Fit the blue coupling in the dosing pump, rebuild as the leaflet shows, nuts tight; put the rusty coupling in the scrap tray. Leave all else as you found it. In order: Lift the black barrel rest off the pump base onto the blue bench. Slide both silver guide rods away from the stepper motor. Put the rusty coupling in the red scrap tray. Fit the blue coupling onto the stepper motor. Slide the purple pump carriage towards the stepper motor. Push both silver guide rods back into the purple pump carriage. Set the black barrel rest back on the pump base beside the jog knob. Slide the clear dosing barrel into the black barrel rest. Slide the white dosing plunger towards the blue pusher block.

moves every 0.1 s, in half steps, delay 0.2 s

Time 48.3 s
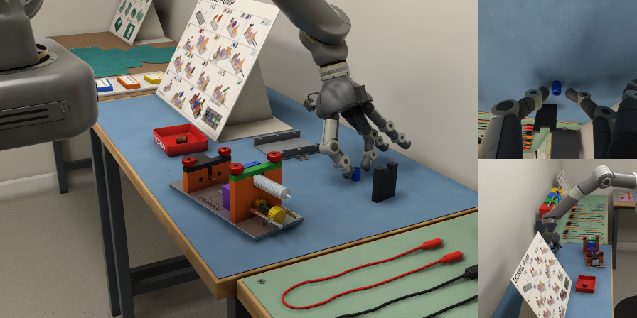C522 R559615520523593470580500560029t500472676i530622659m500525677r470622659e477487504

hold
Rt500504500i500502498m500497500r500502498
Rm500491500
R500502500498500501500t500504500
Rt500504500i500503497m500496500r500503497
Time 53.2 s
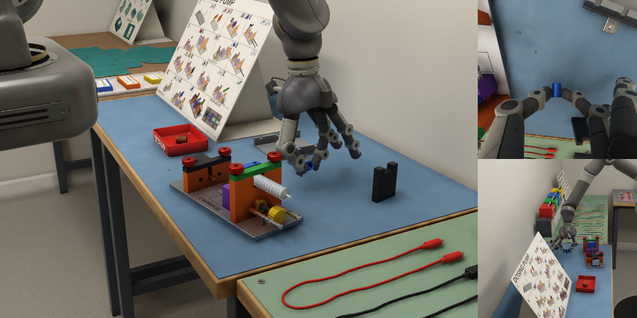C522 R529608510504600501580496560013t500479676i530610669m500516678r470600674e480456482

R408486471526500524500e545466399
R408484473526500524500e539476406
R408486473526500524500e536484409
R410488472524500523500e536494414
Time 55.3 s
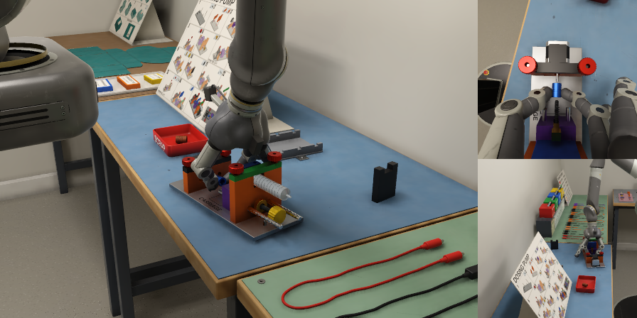C522 R492612500476591534582500558013t500479676i530610669m500516678r470600674e503456444

hold
hold
R500500500
hold
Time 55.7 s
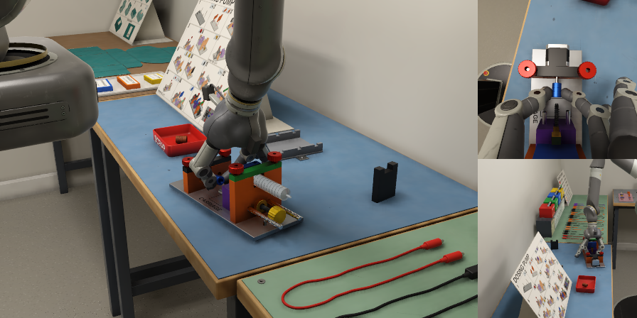C522 R491612501476591534582500558013t500479676i530610669m500516678r470600674e503456445

hold
R498500501
R499502503503500501500
R499502503503500503500
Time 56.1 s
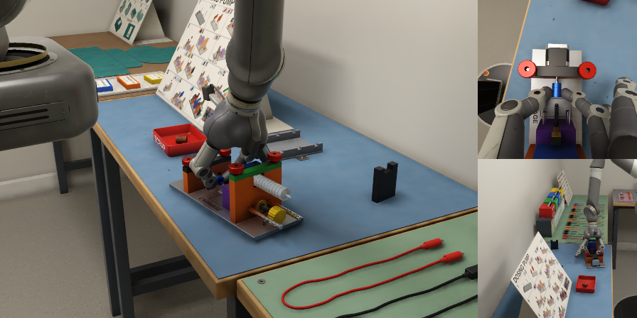C522 R491612501476591534582500558013t500479676i530610669m500516678r470600674e503456445

R499502503503500503500
R499502503503500503500
R499502503
R499500503503500501500
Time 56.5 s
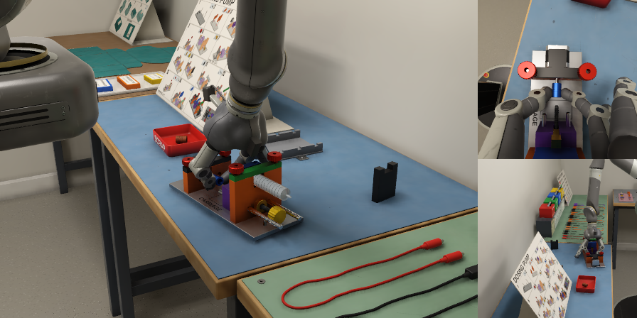C522 R490613502474589536582500558013t500479676i530610669m500516678r470600674e504457444

R497500503503500503500
R496502501503500503500
R497502503503500501500
R499500503503500501500
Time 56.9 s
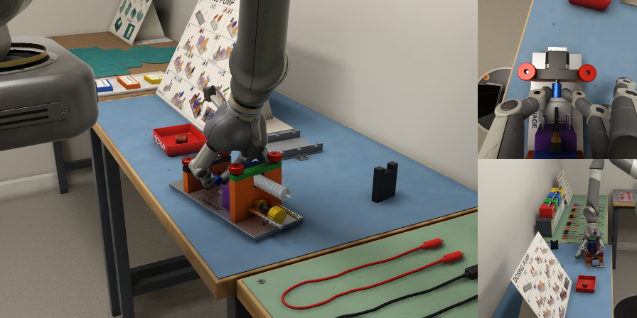C522 R490613502472588538581501558013t500479676i530610669m500516678r470600674e506459441

hold
hold
hold
Rt500502500i500501500m500497499
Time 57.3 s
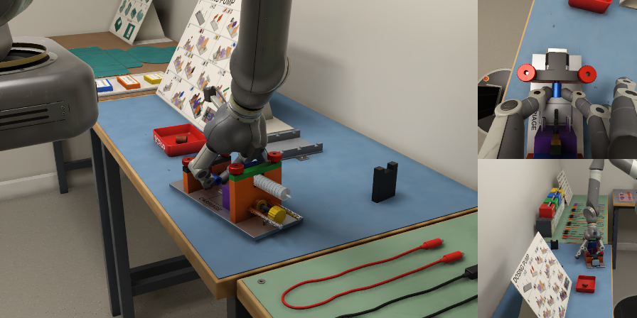C522 R490613503472587539581500558013t500479676i530610669m500516678r470600674e507460440

R499498498t500499500m500499500
Rt500499500m500502500
R500498500t500497500i500500501m500503500
Rt500496500i500500501m500504500
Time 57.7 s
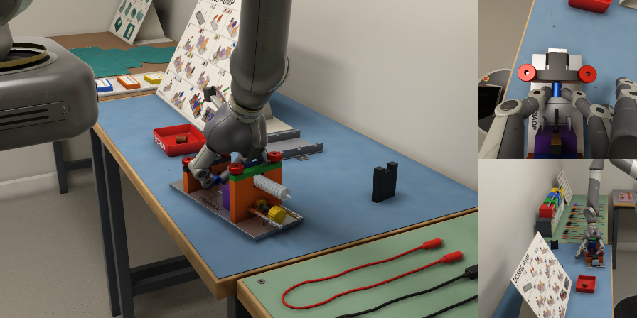C522 R490613503472587539581500558015t500478676i530609669m500516678r470600674e507460440

Rt500494500i500503498m500508500r500507496
Rt500496500i500508494r500515490
R500500500499500498500i500509493r500516490
R501498497494500496500t500491500i500507494m500510500r500515489
